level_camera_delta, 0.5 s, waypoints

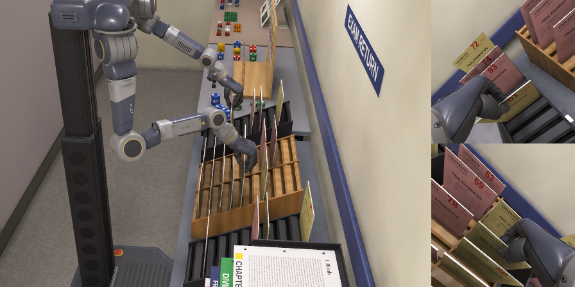R 132 1048 1536, 1 100 1, 100 -1 10, 0, tips 16 39 124, 22 53 126, 4 52 124, -13 49 122, -28 49 109. L 105 1064 2010, 0 100 0, -99 0 15, 0, tips 15 -38 125, 21 -51 126, 4 -51 125, -12 -49 122, -27 -49 109. Base. Camera 2014, 2 53 85, 100 -3 0

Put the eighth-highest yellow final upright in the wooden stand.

R500498500500500500503t500497500i500503500m500503500r500503500l500503500 L505458500501504500501t501488496i499503498m500501500r500502500l500500500 B500500500
